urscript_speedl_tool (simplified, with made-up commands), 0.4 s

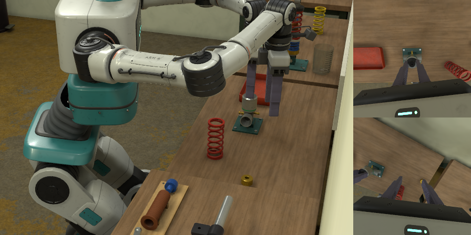R 257 732 1389, 0 100 0, 0 0 -100, 69. L 230 809 1623, 0 100 0, -17 0 -98, 28. Base. Camera 932, 0 49 87, 100 0 0

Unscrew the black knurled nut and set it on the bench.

right: speedl(in_tool([0.000, 0.000, 0.000, 0.00, 0.00, 0.00]), a=5)
right: rq_move(118)
left: speedl(in_tool([-0.001, -0.001, 0.001, -0.02, 0.00, 2.09]), a=5)
left: rq_move(199)
set_base([0.000, 0.000, 0.000])
